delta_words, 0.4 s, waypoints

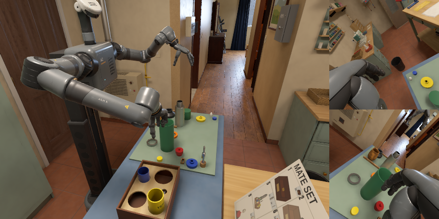R -48 436 657, 1 100 1, 32 -1 95, 70, tips 17 3 124, 27 90 125, 6 90 125, -13 40 66. L 115 287 1219, 0 100 0, -99 0 11, 96, tips 17 13 122, 29 -106 123, 6 -107 125, -18 -107 121. Base. Camera 663, -2 46 89, 100 4 0

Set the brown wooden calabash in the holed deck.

R right 3 away 151 ccw 23 open 1t500500500i500501500m500500500r500501499 L right 0 B500500500
